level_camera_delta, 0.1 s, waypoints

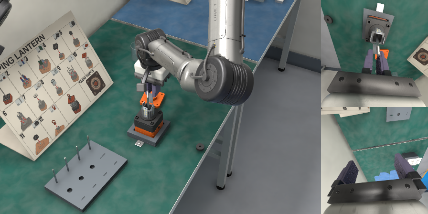R -445 687 726, 0 100 0, 88 0 -47, 94. L -32 889 983, 0 100 0, -89 0 46, 13. Base. Camera 1046, -1 70 71, 100 1 0

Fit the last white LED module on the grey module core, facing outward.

R500500500 L499502500500500500487 B499500500
